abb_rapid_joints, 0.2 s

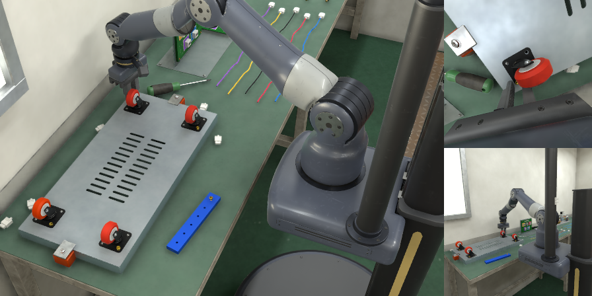R joints 11 69 47 0 64 1, 668 -117 14, 0 0 -100, 21 98 0, 18. Torso joints 582. Base. Camera -57 944 1049, 27 -66 -70, -92 -39 0
MoveAbsJ [11.0,69.3,47.0,0.1,63.6,1.0], vmax, fine, tool0;
g_MoveTo 17.7;
Set_torso [582.3];
Set_base [0.0,0.0,0.0];

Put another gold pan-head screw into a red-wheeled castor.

MoveAbsJ [11.0,69.5,44.1,0.1,66.3,0.9], vmax, fine, tool0;
